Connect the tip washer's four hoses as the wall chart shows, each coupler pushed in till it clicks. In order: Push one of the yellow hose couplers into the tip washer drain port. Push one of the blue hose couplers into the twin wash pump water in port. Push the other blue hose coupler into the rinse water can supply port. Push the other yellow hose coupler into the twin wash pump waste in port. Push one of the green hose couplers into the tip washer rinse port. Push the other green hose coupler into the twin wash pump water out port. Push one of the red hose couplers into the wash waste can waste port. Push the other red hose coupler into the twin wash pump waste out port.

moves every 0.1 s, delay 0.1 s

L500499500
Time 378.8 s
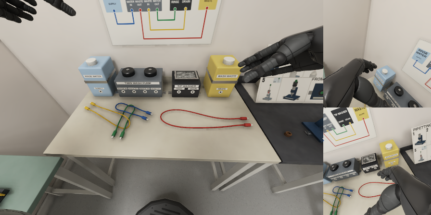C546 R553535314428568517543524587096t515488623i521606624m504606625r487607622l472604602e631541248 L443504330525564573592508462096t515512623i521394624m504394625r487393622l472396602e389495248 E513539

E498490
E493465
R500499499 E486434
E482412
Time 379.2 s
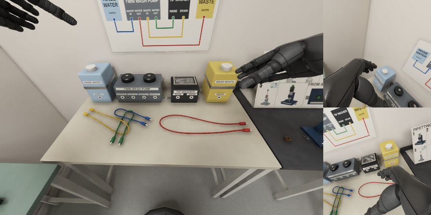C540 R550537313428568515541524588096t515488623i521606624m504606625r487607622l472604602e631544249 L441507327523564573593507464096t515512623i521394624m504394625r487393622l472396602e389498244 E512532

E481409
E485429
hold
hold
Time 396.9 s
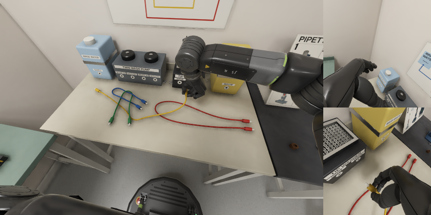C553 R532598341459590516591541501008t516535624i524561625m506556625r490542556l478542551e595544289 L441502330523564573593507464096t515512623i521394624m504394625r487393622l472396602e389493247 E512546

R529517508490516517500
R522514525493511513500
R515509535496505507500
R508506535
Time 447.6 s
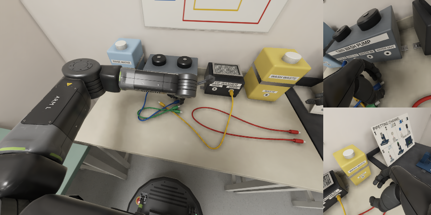C553 R613565305468577556593513534029t515525624i524569625m506569625r490541566l478539560e638547201 L523613348511599503530500405028t515475625i524431625m507432625r490460566l478461560e446555319 E512546

L495503498500498500500
L491500496500495500500
L485500493500492500500
L483500492500491500500m499499500
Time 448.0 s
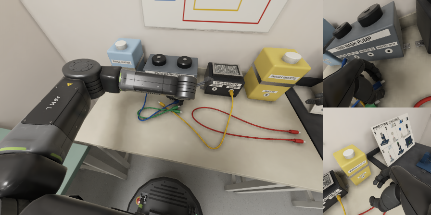C553 R613565305468577556593513534029t515525624i524569625m506569625r490541566l478539560e638547201 L520614346511599504535500406028t515475625i524431625m507432625r490460566l478461560e445555319 E512546

L488502495499493502500
L497504498498497504500
L502504500
L501504499499500502500m500498501
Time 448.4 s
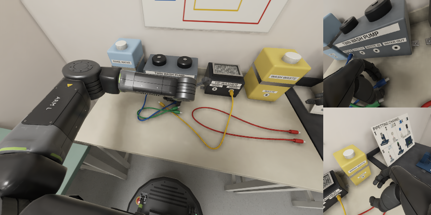C553 R613565305468577556593513534029t515525624i524569625m506569625r490541566l478539560e639547201 L518614346507600503541500409028t514474624i524431625m506432624r490460566l478461560e446555319 E512546

Lt501495500i500505500m501503501
hold
Li500505500m500504501
Lt500494500i500506500m500504501
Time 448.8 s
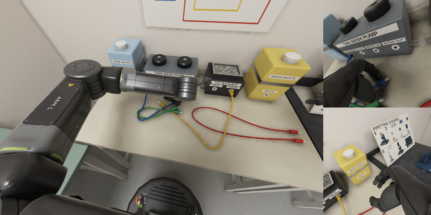C553 R613565305468577556593513534029t515525624i524569625m506569625r490541566l478539560e639547201 L518614346507600504541500409021t515472625i524436625m506434625r490460566l478461560e446555319 E512546

Li500505500m500504501
Lt500495500i500506500m500504501
Lt500494499i500506499m500505500
Lt500498499i499501499m500505500
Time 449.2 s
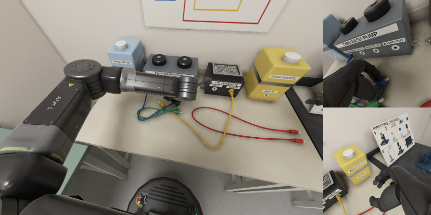C553 R613565305468577556593513534029t515525624i524569625m506569625r490541566l478539560e638547201 L518614346507600504541501409014t515469625i525441626m506439625r490460566l478461560e446555319 E512546

Lt500499499m500505500
Lm500504500
Lt501488497i499506499m500502499r500500499l501500499
Lt502477493i498511497m499506497r500500497l501500497
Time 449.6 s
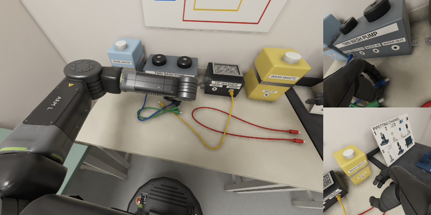C553 R613565305468577556593513534029t515525624i524569625m506569625r490541566l478539560e639547201 L518614346507600504541500409012t515469624i523441625m506443625r490460566l478461560e446555319 E512546

Lt503469488i498515495m499510495
Lr500500497l501500497
Li497515494m500512494r500500497l501500497
hold
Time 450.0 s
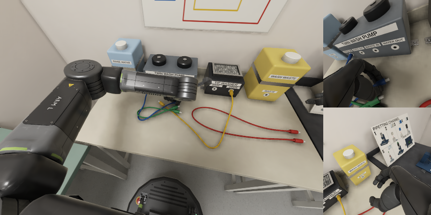C553 R613565305468577556593513534029t515525624i524569625m506569625r490541566l478539560e638547201 L518614345507600503541500409008t515465624i525442626m506443624r490460562l479461556e446556319 E512546

Lr500500497l500500498
Lt503472488i497515494r500500497l500500498
hold
L499499500500500500500r500499498l500499498
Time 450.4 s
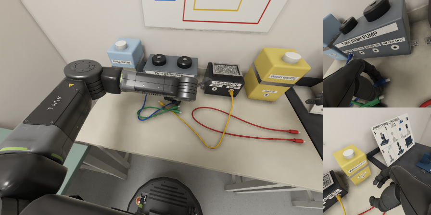C553 R613565305468577556593513534029t515525624i524569625m506569625r490541566l478539560e638547201 L518614345507600504541500409008t515465624i523442625m507443624r491460558l479461553e446556319 E512546

hold
hold
Lr499499499l500499499
hold
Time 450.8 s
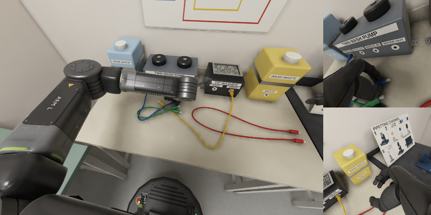C553 R613565305468577556593513534029t515525624i524569625m506569625r490541566l478539560e638547201 L518614345507600503541500409008t515466624i523442625m507443624r490459557l479460552e446555319 E512546

Lt503473489m498511495
Lt502483494i499507497m499504498r500500502l500500502
Lt501500499i500496499m500494500r500501504l501502506
Lt500509500i500490500m500489501r500501508l500501504
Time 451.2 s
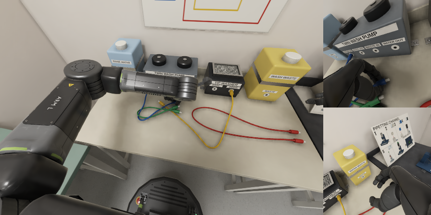C553 R613565305468577556593513534029t515525624i524569625m506569625r490541566l478539560e638547201 L518614345507600503541500409010t515465624i524440625m506441624r490459559l478460554e446555319 E512546

Lt500511500i500490500m500489501
Lt499510501m500491501r500500504l500500502
Lt500504500i500498500m500493501r500500502
hold
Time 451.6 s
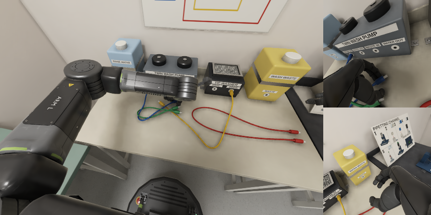C553 R613565305468577556593513534029t515525624i524569625m506569625r490541566l478539560e638547201 L518614345507600503541500409030t515476624i523430625m506431625r490460565l478461557e446555319 E512546

Lt500499500i500501500r500500501l501500502
L498501499
L497502499
L496502499
